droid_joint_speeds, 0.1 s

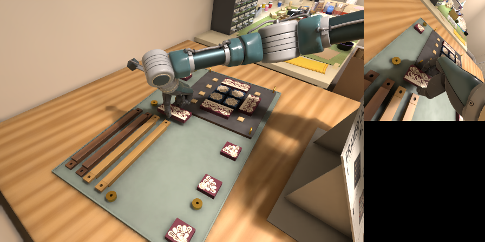R joints 61 15 -69 54 36 -109 136, 618 -167 42, 0 4 -100, -22 -97 -4, 44, tips 15 18 124, 24 76 125, 7 76 125, -10 41 58, -21 40 52. Torso joints 694. Base. Camera 407 396 522, 23 -71 -66, -94 -34 3

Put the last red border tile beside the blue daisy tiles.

[0.12, 0.67, -0.28, 1.05, 0.14, 0.09, -0.58, 0.70, 0.000, 0.000, 0.000, 0.000, 0.000, 0.000, 0.000, 0.000, 0.000, 0.000, 0.000, 0.000, -0.003, 0.008, -0.010, -0.001, 0.000, 0.000, 0.00]
